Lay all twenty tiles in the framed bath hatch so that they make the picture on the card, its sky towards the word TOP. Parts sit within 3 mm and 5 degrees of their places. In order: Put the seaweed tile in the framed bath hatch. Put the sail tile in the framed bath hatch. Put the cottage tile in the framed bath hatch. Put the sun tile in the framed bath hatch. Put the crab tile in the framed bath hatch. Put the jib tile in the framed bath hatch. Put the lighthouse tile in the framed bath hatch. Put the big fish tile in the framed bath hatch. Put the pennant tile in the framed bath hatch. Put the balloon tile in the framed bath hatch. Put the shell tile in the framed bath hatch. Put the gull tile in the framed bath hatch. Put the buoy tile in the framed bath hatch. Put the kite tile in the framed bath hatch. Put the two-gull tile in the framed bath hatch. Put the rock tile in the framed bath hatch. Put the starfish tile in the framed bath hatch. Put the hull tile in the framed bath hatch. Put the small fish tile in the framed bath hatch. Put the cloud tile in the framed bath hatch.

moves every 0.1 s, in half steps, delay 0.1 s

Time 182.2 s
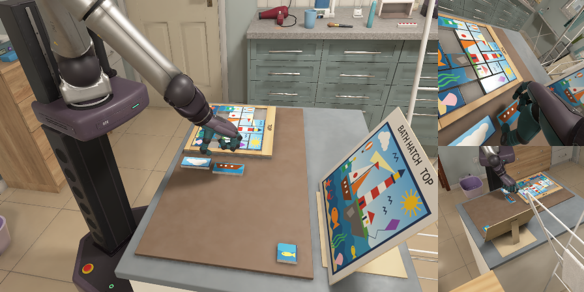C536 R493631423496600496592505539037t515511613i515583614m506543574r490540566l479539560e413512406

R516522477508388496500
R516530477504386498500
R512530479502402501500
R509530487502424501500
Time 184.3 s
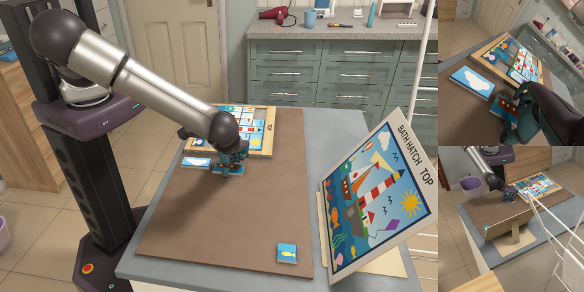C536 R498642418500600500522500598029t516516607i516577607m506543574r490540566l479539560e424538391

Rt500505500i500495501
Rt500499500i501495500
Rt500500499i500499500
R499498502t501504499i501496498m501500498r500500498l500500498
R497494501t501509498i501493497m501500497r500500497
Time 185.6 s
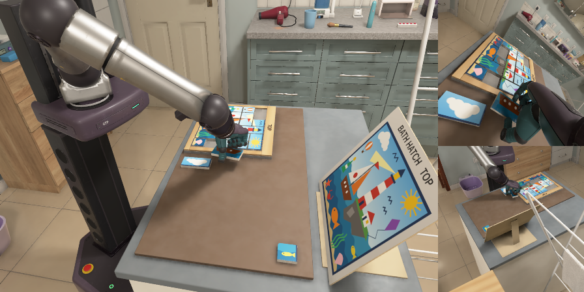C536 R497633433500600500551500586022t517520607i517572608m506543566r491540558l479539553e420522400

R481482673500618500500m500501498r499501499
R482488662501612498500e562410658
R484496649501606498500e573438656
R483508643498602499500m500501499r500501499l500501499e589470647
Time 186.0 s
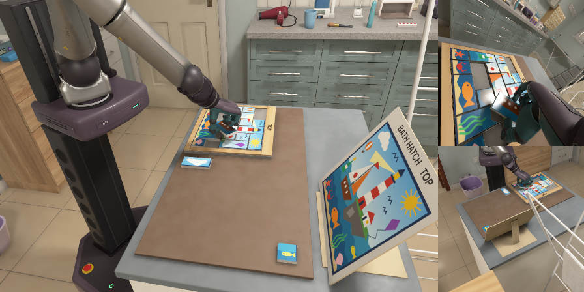C536 R496631461500600501592500540022t517521607i517572608m506544564r490541557l479540552e428507423

R481520632497596501500e598500634
R479524609497578501500e594518607
R482524580497556501500
R487516547497534501500
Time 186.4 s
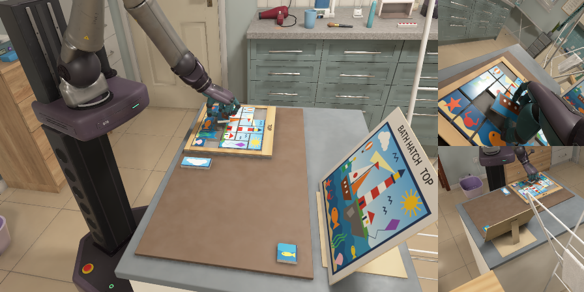C536 R494633481500600501600500491023t516521607i517572608m506545563r490542556l478541551e442508440

hold
hold
hold
hold
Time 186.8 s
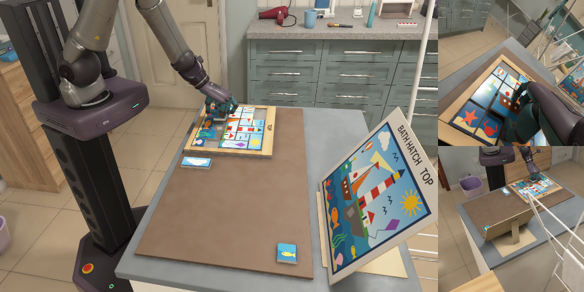C536 R493635485500600500598500480023t516521607i517572608m506545563r490542556l478541551e446509444

hold
R497506498500498500500
R495514497
R495518497
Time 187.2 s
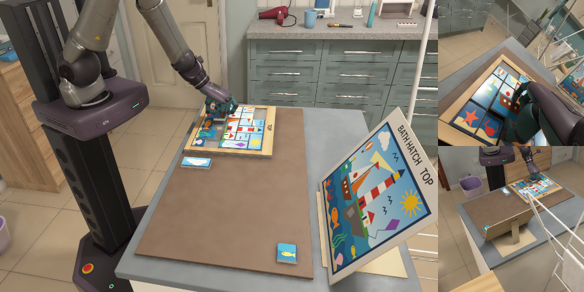C536 R493636485500600500598500481023t516521607i517572608m506545563r490542556l478541551e447510443

R495516497
hold
hold
hold
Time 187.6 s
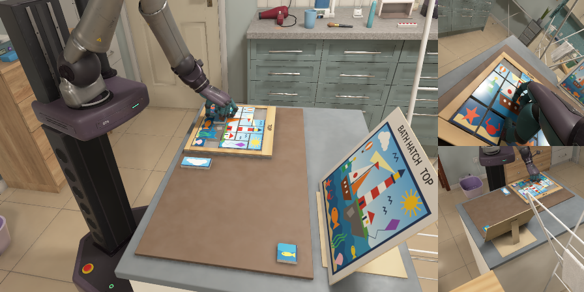C536 R493638484500600500598500481023t516521607i517572608m506545563r490542556l478541551e448512443

hold
hold
R498500499
hold
R497500498
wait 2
Rt501507498i501492498r500501500
R498498499t500502499i500497499
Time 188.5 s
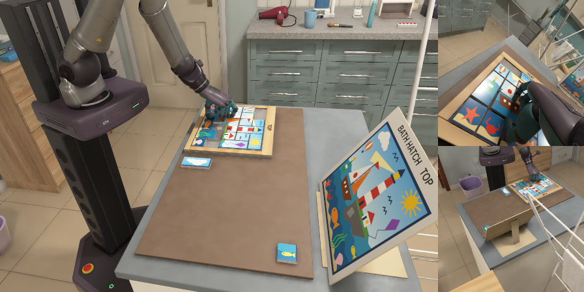C536 R493638484500600500598500481023t517521607i517572608m506545563r490542556l478541551e449512443

Rt500499500i500501500r500499500
R498494499t498497500i500503500r500499500
R497486501t499495501i500505500
R498474496t498490507i498510506m500499505r500500503l500500503
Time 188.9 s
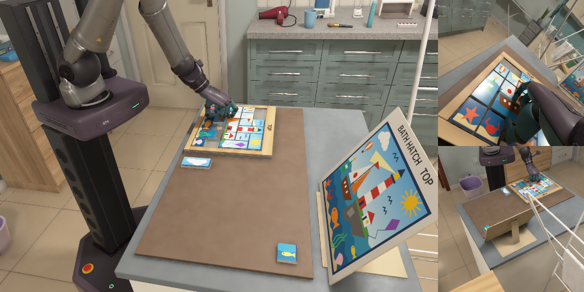C536 R493638484500600500598500481026t516518607i517574608m506545563r490542556l478541551e448511443

R501464481t499494505i498508506m500499506r500499504l500499503
R506458458m500500506r500499507l501498506
R516460424t500499501m500500506
R524468390500502500500m500500505r500500504l500500503
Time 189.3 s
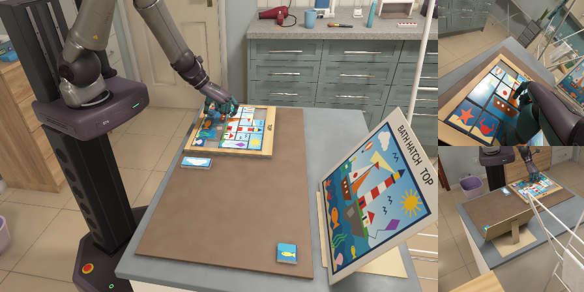C536 R493634482500600500598500481037t515511612i515583614m506544569r490541561l478540555e443507443

R531478362l500500502
R535488345m500500502r500500502e450492442
R536494336e458502438
R537496332500502500500l500500501e467508439
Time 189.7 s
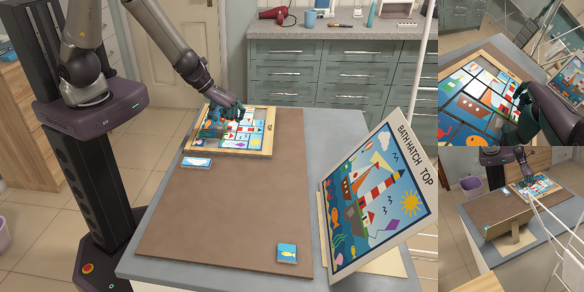C536 R499630460500600500598500480038t515511613i515583614m506544574r490540566l479539559e432503434

R538498330e474512446
R536498329e484514453
R536498329499502497500
R536498329
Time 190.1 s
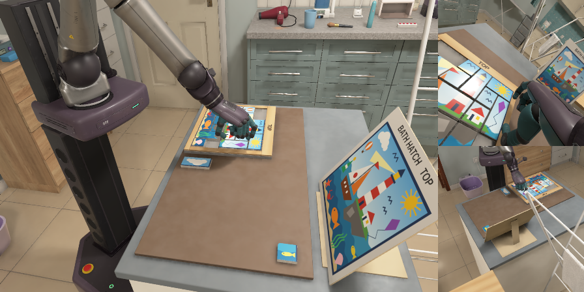C536 R505630433499600500598501480038t515511613i515583614m506544574r490540566l478539560e428505426

R536498329498502499500
R538498330500502500500
R538496330
R538498330500502500500
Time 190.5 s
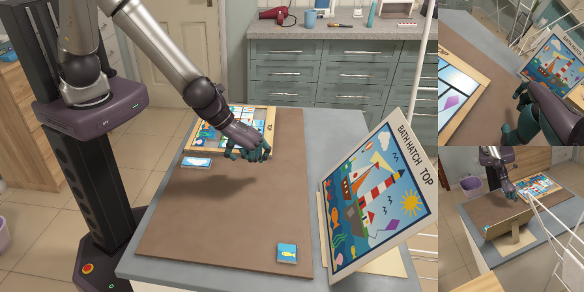C536 R512630406500600500598500479038t515511613i515583614m506544574r490540566l478539560e432509422

R538502330e546552471
R538506330498504499500e549564463
R537514332e551578453
R536522333
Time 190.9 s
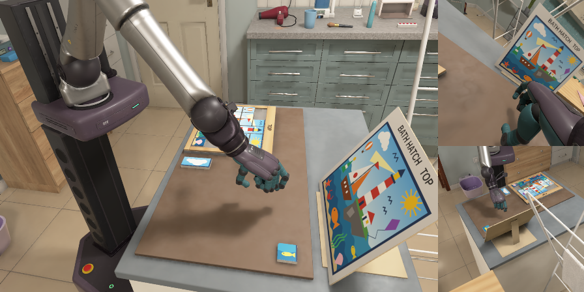C536 R518630379500600501597500477038t515511613i515583614m506544574r490540566l478539560e440518417

R535526342
R532530357
R524528386498502499500
R517524417
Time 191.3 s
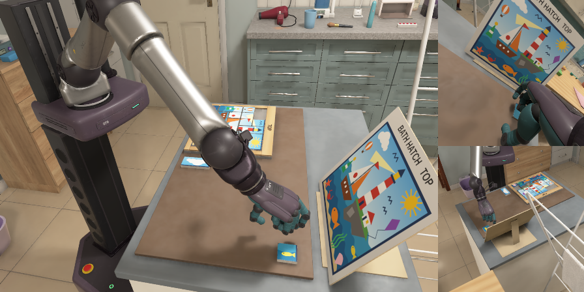C536 R524635354500600501597500477038t515511613i515583614m506544574r490540566l478539560e446534408

R508516452
hold
hold
hold
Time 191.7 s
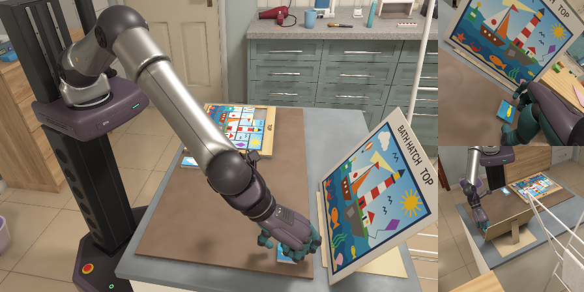C536 R526637346500600500597500476038t515511613i515583614m506544574r490540566l478539560e447539405

R500500500
hold
hold
R499518502500494500500t501504495i501494494
R499536504500490500500t501505494
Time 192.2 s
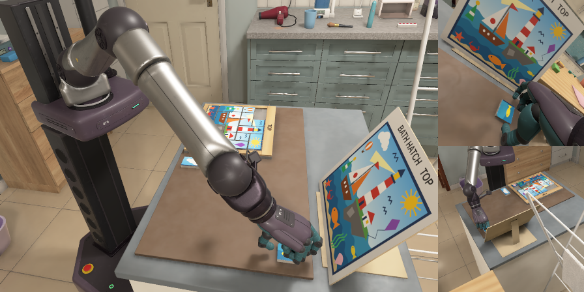C536 R526638346500600500597500476038t515511613i515583613m506544574r490540566l478539560e447540405

R498536503t501505495i500495496
R499522502t501504498i500496499
Rt501504499i501495500
Rt501505499i501495500
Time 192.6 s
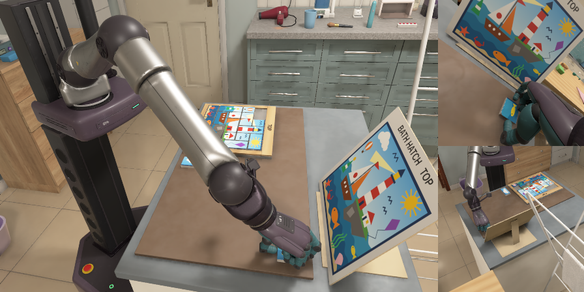C536 R526643346500600500598500480027t516517607i516575608m506544574r490540566l478539560e447543403

Rt500505500i500495500
Rt500501499i500498499
R499498502t500504499i501495498m500500498r500500498l501500498
R499494502t500507498i501492497m500500497r500500497
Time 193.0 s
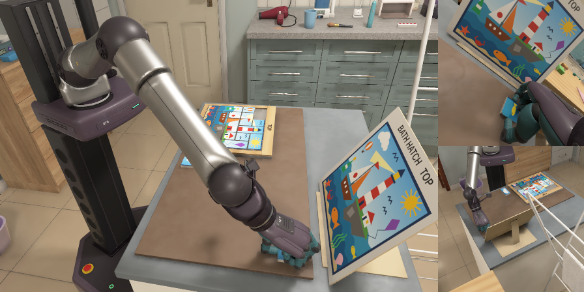C536 R526643346500600500598500480024t516520607i517572608m506544574r490540566l478539560e447544403

R499482502t500509498i501491497m500500497l501500497
R498468503t501509498i502490497m500500497r500500497
R489458519500508500500t501510498m500500497r500500497l500500498
R482454541500518500500t501510497m500500497r500500497l500500498
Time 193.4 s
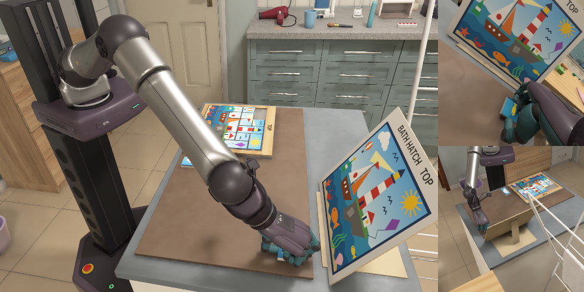C536 R526641346500600500598500480023t516520607i517571607m506544571r490540563l479539557e447542403

R466456578500534500500m500500497r500500497l500500498
R454460614500550500500
R439468643500562500500m500500497r500501497l500501498
R432474657499570502500
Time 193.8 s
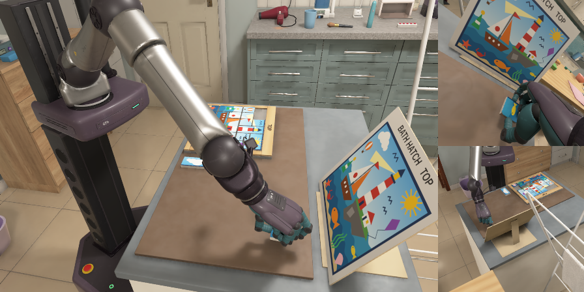C536 R521634359500600500592500462022t517521607i517572608m506544567r491540559l479540554e445524417

R432482650499568502500m500500497l500501498
R437486636499562502500m500501498r499501499
R441490622500558500500
R446494615500554500500e545500712
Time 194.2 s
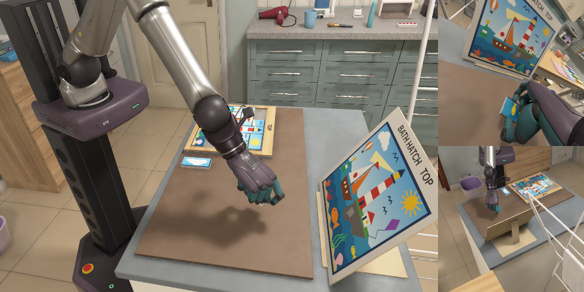C536 R512631382500600500573500432023t517521607i517572608m506545563r490542557l478541552e450512444

R451496612500552500500r500501499l500501499e541524724
R452494610500552500500e530548733
R450494616499554502500e514570746
R449492622497556501500e490586747
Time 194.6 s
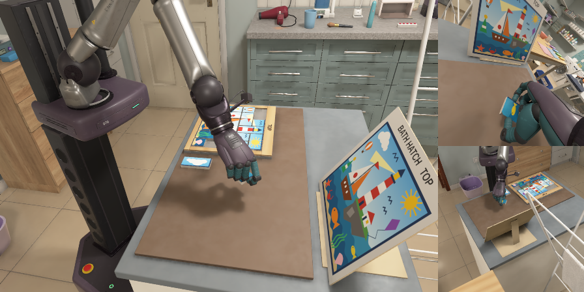C536 R504631400500600501551501414023t517521607i517572608m506545563r490542556l478542551e455517479

R445492632497560501500e463602743
R438494644497568501500e434620740
R434498654497572501500
R436506652497572501500
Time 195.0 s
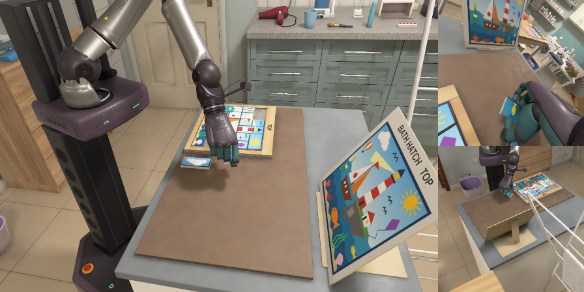C536 R496631419500600501525501403023t517521607i517572608m506545563r490543556l478542551e451528507

R441516637497564501500
R454522607497550501500
R468520575499534502500
R481514543
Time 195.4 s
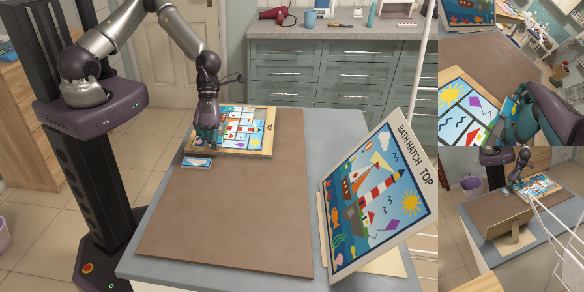C536 R487633441501600500489500401023t517521607i517572608m506545563r490543556l478542551e437545532

hold
R496502507502504501500
R499500502
hold
